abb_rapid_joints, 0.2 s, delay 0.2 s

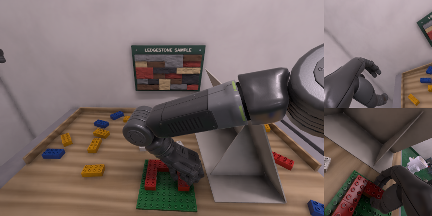R joints 133 -1 -121 90 118 -100 165, 449 -45 43, 0 -1 -100, -2 -100 1, 27, tips 15 24 124, 24 67 125, 6 67 125, -10 43 56, -22 42 51. L joints 121 65 -50 118 58 -109 50, 449 366 360, 49 18 -85, -80 -30 -53, 50, tips 15 -14 124, 23 -80 126, 6 -80 126, -10 -40 66, -22 -40 59. Torso joints 178. Base. Camera 176 6 426, 88 4 -48, 4 -100 -1
T_ROB_R: MoveAbsJ [133.4,-1.3,-121.3,90.3,117.9,-99.9,165.1], vmax, fine, tool0;
T_ROB_R: g_MoveTo 27.4;
T_ROB_R: Set_thumb [14.8,24.4,124.1];
T_ROB_R: Set_index [23.8,66.7,125.3];
T_ROB_R: Set_middle [5.8,67.0,125.0];
T_ROB_R: Set_ring [-10.0,43.0,55.9];
T_ROB_R: Set_little [-21.9,41.9,50.9];
T_ROB_L: MoveAbsJ [120.5,64.5,-49.5,117.9,58.3,-109.0,50.3], vmax, fine, tool0;
T_ROB_L: g_MoveTo 50.2;
T_ROB_L: Set_thumb [15.2,-14.4,124.2];
T_ROB_L: Set_index [23.3,-79.6,125.8];
T_ROB_L: Set_middle [6.1,-79.5,125.5];
T_ROB_L: Set_ring [-9.8,-39.9,65.8];
T_ROB_L: Set_little [-21.5,-39.5,59.2];
Set_torso [178.0];
Set_base [0.0,0.0,0.0];

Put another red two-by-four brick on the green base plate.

T_ROB_R: MoveAbsJ [134.7,-0.9,-120.3,89.7,118.6,-101.4,164.3], vmax, fine, tool0;
T_ROB_R: g_MoveTo 33.7;
T_ROB_R: Set_thumb [14.8,21.0,124.2];
T_ROB_R: Set_index [23.7,70.8,125.2];
T_ROB_R: Set_middle [5.8,71.1,125.1];
T_ROB_R: Set_ring [-10.1,43.2,55.8];
T_ROB_R: Set_little [-21.2,41.1,51.5];
T_ROB_L: g_MoveTo 50.1;
T_ROB_L: Set_thumb [15.2,-14.5,124.2];
T_ROB_L: Set_index [23.7,-80.0,125.9];
T_ROB_L: Set_middle [6.2,-79.9,125.8];
T_ROB_L: Set_ring [-9.8,-40.2,65.7];
T_ROB_L: Set_little [-21.3,-39.6,59.1];
Set_base [0.0,-0.1,0.0];
